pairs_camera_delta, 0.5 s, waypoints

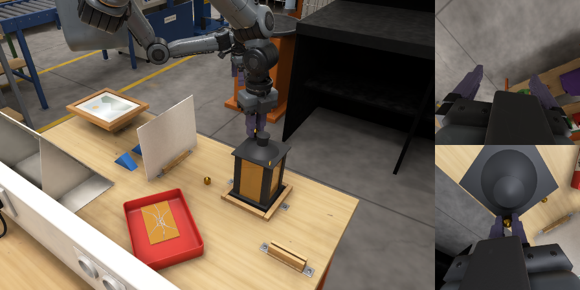R 103 -39 913, 0 81 59, -91 24 -33, 19. L 97 -316 1581, 1 81 59, 25 57 -78, 94. Base. Camera 684, -1 -81 -59

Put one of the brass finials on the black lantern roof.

R: position x=+3 y=+3 z=+2 rotation rx=+0.6 ry=+0.3 rz=-0.4 grip=-6 | L: position x=+0 y=-1 z=+1 rotation rx=+0.1 ry=+0.0 rz=+0.0 | base forward=+0 left=+0 turn_left=+0.0
